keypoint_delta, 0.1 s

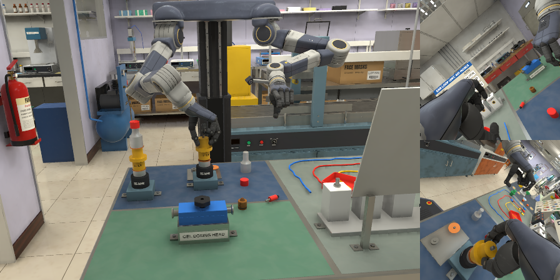R -30 333 1042, -1 100 0, 94 1 34, 25, tips 13 26 124, 24 66 125, 6 66 125, -10 40 60, -21 41 54. L 221 277 1124, -2 85 -52, 5 52 85, 34, tips 15 -13 109, 15 -81 110, 6 -43 74, -10 -40 66, -22 -39 59. Base. Camera 488, -1 30 95, 100 3 0

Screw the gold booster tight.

R500500501512499517488499483t504517496i499491498m500493498r500501497l500500498 L500500500501502504500498497t500500500i500500500m500500500r500500500l500500500 B500500500
